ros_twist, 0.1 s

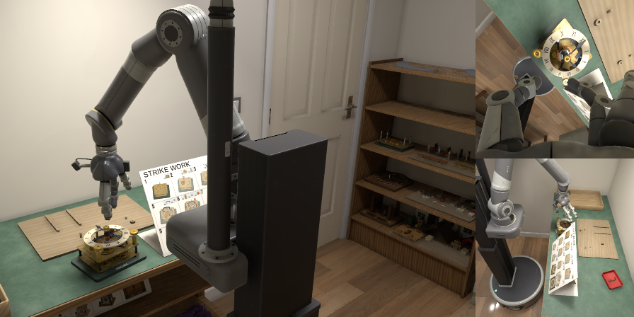R 440 187 215, 1 0 -100, 78 -62 0, 50, tips 0 -38 176, 30 124 157, 0 36 178, -30 124 157. Base. Camera -746 699 842, 71 -61 -35, -65 -76 3

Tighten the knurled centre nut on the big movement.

twist: {linear: {x: 0.013, y: 0.002, z: 0.000}, angular: {x: 0.02, y: -0.03, z: 1.83}}
gripper: {position: 0.050}
thumb: {thumb_x: 0.000, thumb_y: 0.000, thumb_z: 0.000}
index: {index_x: 0.000, index_y: 0.000, index_z: 0.000}
middle: {middle_x: 0.000, middle_y: 0.000, middle_z: 0.000}
ring: {ring_x: 0.000, ring_y: 0.000, ring_z: 0.000}
cmd_vel: {linear: {x: 0.000, y: 0.000}, angular: {z: 0.00}}
